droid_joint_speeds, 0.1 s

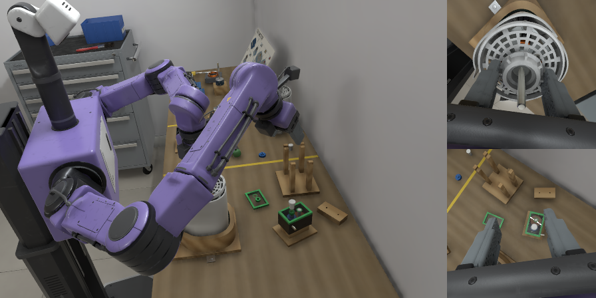R joints 121 60 88 97 78 93 -21, 566 -238 330, 48 32 -82, 56 -83 0, 58. L joints 109 -10 97 78 67 119 79, 360 -167 210, 0 0 -100, 48 -88 0, 56. Torso joints 641. Base. Camera 268 -883 763, 18 82 -55, 96 -27 -9

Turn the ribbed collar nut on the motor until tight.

[0.00, -0.01, 0.00, 0.00, 0.00, 0.00, 0.01, 0.38, 0.12, 0.02, -0.11, 0.02, 0.23, -0.16, -2.14, 0.51, 0.000, 0.000, 0.000, 0.00]
